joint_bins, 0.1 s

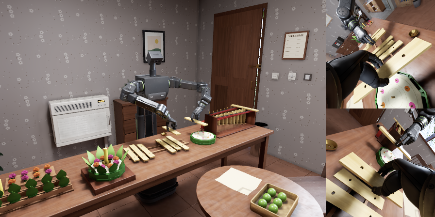R joints 89 41 -109 85 126 -48 -63, 533 -128 917, 0 0 -100, 3 100 0, 35, tips 13 15 104, 21 63 106, 5 63 105, -9 35 48, -18 35 44. L joints 83 40 -94 83 117 -58 -60, 541 117 950, 1 0 -100, 2 100 0, 35, tips 13 -16 104, 20 -64 105, 5 -64 105, -8 -35 48, -18 -34 44. Torso joints 749. Base. Camera 1784 -1014 1488, -81 53 -25, 55 84 -1

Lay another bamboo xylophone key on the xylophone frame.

132 118 128 127 127 130 138 64 128 128 128 128 128 128 128 128 128 128 128 128 128 128 128 130 138 130 129 131 122 122 65 128 128 128 128 128 128 128 128 128 128 128 128 128 128 128 129 128 128 128
